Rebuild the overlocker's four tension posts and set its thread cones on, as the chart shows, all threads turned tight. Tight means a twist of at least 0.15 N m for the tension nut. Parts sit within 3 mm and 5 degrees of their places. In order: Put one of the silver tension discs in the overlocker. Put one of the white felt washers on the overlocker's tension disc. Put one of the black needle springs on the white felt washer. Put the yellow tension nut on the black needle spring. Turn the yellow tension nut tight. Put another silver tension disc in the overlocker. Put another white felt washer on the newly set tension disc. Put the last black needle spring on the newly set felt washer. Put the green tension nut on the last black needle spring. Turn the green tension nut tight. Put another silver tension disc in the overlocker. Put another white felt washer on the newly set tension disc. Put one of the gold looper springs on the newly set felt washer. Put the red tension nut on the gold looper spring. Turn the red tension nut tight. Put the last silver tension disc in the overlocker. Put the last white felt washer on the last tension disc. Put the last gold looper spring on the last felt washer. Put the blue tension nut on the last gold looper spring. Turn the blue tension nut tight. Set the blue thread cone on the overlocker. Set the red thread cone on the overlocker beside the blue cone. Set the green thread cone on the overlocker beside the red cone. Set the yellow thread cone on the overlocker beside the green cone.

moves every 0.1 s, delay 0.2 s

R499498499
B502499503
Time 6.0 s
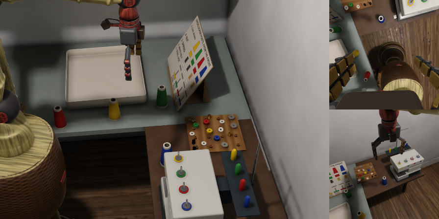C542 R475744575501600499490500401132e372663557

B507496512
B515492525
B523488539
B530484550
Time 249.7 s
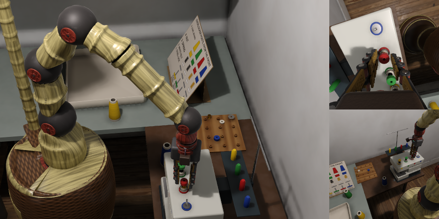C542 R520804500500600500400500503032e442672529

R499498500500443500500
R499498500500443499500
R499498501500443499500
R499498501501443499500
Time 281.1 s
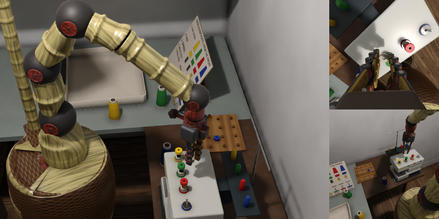C542 R526796514500600501449501414022e440670534

R492501441499489500500
R492504445498490500500
R494512462498493500500
R497517481
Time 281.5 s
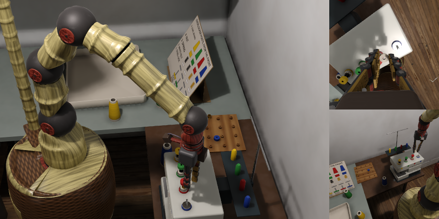C542 R523796490500600502462502407022e442672527

R498514495
R499505499
hold
hold
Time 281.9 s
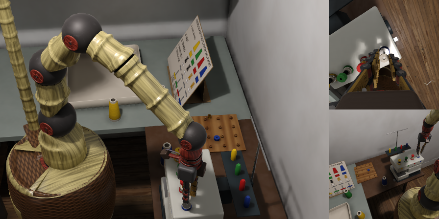C542 R522802483500600501467500406022e445674523

hold
hold
R498498501
hold
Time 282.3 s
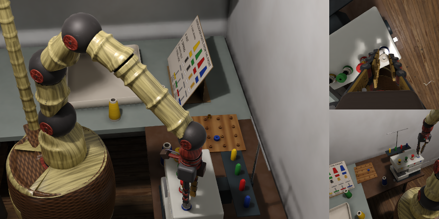C542 R522802482500600500466500406022e445674523

hold
hold
R499501500
R499503501
R498504501
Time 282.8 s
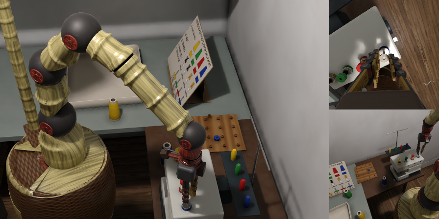C542 R522802483500600500466500406022e445674523

R498505501
R498507500
R499508500
R499509500
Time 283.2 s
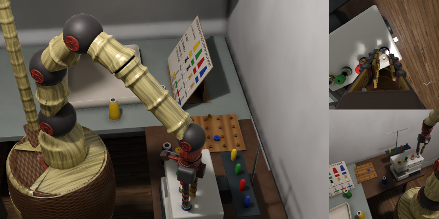C542 R522805483500600500466500406022e446674522

R499509501
R498509501
R498508501
R498506500
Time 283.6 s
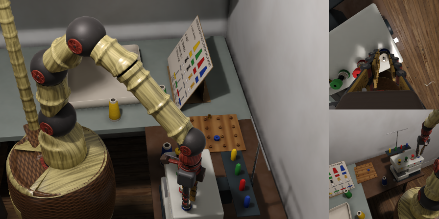C542 R522809483500600500466500406022e448676521

R499503500
R499500500
hold
hold
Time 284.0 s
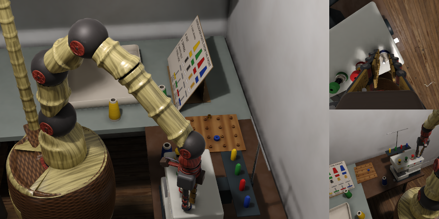C542 R522812483500600500466500406022e450677520

hold
R499499501500499500507
hold
hold
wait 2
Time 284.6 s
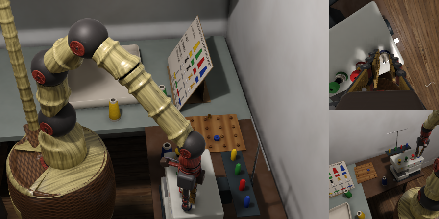C542 R522812483500600500467500406021e450677520

hold
hold
hold
R498485500
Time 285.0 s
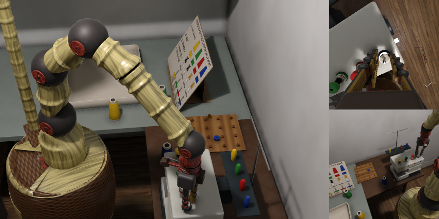C542 R522812483500600500467500405029e450677520

R499471501
R503458507
R508458516500499500492
R518471530501497500500
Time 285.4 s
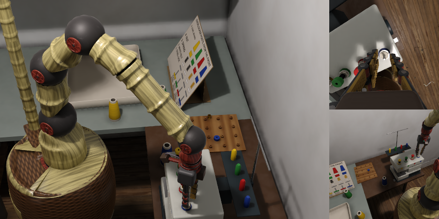C542 R522805483500600500467500406029e447675522

R525489543501496500500
R529500550501495500500
R528500552501495499500
R523499553502495499500
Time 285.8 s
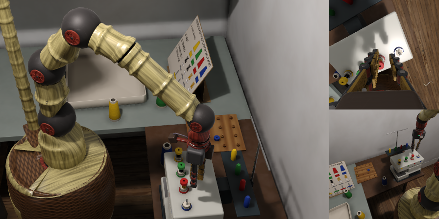C542 R530795496500600500471500404022e445673527

R520499554502495499500
R518499555501495499500
R517499556501495500500
R514499557502495500500
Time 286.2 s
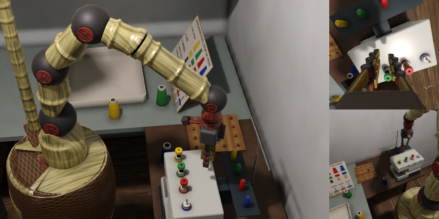C542 R540796518500600501478501402021e450674532

R512499557502495499500
R510500557502495499500
R508500558502495499500
R508504558502495499500
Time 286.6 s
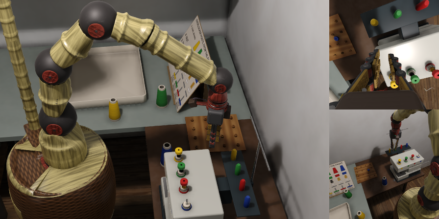C542 R546796540500600502485502401021e454675539

R507508557501495499500
R506513556501495500500
R506517555502495500500
R505520554502495500500
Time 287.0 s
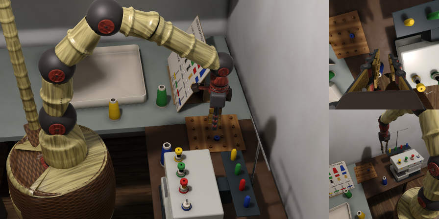C542 R550798564500600502492503400021e458677547

R504520554502495499500
R503519554502495499500
R503519554502495499500
R502520553501495500500
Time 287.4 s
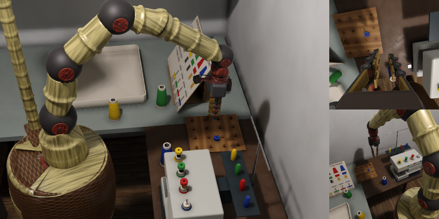C542 R552807586500600504499504400021e465682556

R502520553501495500500
R503520553502495500500
R502520553502495499500
R502520553502495499500
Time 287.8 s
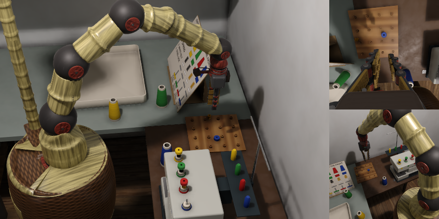C542 R553815608499600504506504400021e472689567

R502520553502495500500
R502522552502496500500
R502527547502496500500
R501538530
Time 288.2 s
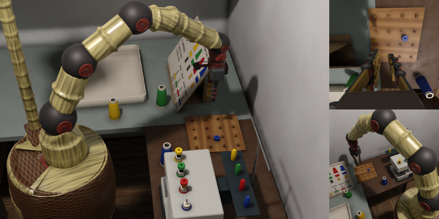C542 R554824631499600506513506401021e477698579

R500549512
R499556500501500499500
R500555498
R499547497
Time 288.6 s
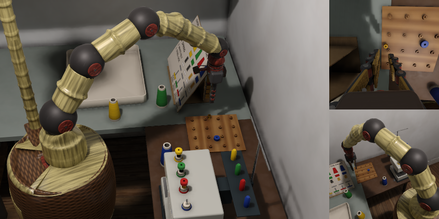C542 R555841642498600506516506401021e483709589

R500535498
R500518498
hold
hold
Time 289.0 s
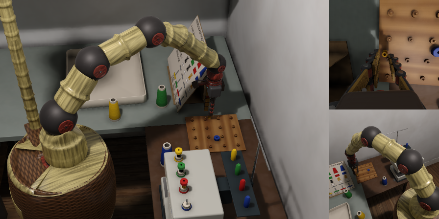C542 R555858642499600507516507401021e488720592

R499498498
hold
hold
hold
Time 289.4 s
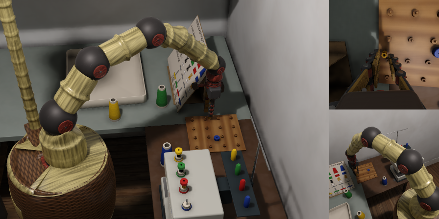C542 R555859642499600507516507401021e488721592

R500498498
hold
R500498498
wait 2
R500499499
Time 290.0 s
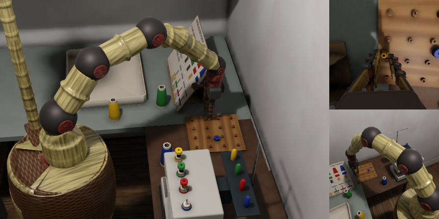C542 R555859642499600507516507401021e489721592

R501501500
R501506500
R500510500
R499509499
R499504499
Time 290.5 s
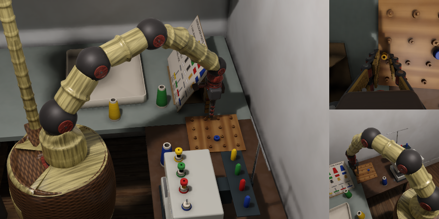C542 R556861642499600507516507401021e489723593

hold
R499499498
R500498499500500500491
hold
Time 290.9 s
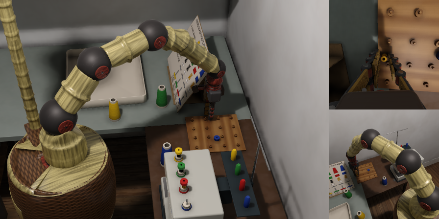C542 R555864642499600507516507401021e490725593

R500498499
hold
hold
hold
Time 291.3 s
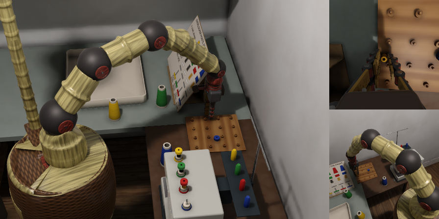C542 R556864642499600507516507401015e490725593

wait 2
R499483499
R499466499
R500448499
R499442498
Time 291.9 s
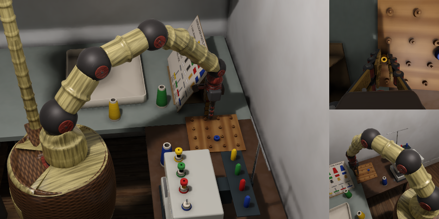C542 R555860642499600507516507401014e489724593

R500439499
R499440496
R493449482
R487460465
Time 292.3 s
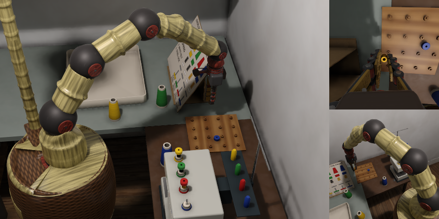C542 R555837642500600507516507401014e483711589

R481471451
R479476447
R479479446
R479480446499501501500
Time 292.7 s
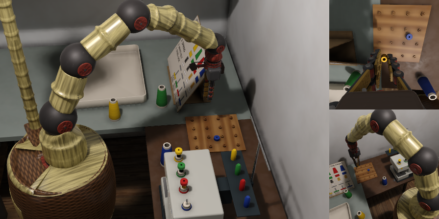C542 R550823628500600507515507401014e475697580

R479480446
R480479446
R480479445498500500500
R481480444
